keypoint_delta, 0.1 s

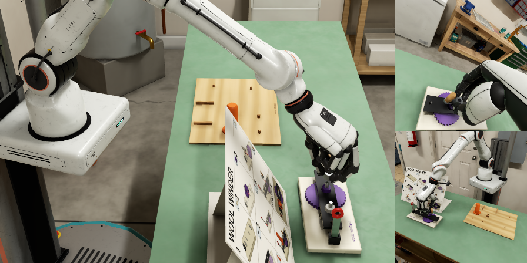R 288 879 1058, -1 100 1, 91 1 -42, 9, tips 22 52 175, 34 82 177, 9 84 177, -14 60 80, -31 59 72. Base. Camera 981, -1 58 81, 100 2 0

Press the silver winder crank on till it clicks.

R499503500510501497493500504t502523492i497487495m499488495r500500500l501500500 B500500500
